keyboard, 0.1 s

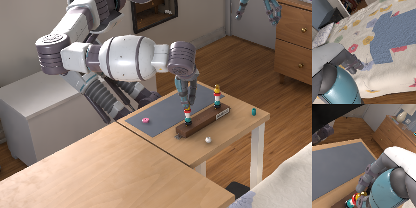R 40 932 1523, -1 100 0, 31 1 95, 6, tips 22 44 153, 34 70 155, 9 70 155. L 329 790 1863, 0 100 0, -88 0 48, 119, tips 22 14 152, 30 -130 154, 6 -130 154. Camera 1058, -4 52 85, 100 7 0

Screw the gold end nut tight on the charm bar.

R> a1 e11 x6
